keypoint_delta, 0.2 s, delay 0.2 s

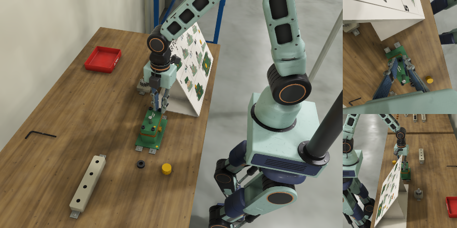R -18 720 726, 0 100 0, 91 0 -41, 19. Base. Camera 822, 3 72 69, 100 -3 0

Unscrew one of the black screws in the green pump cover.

R500501500523500521479500480 B500500500
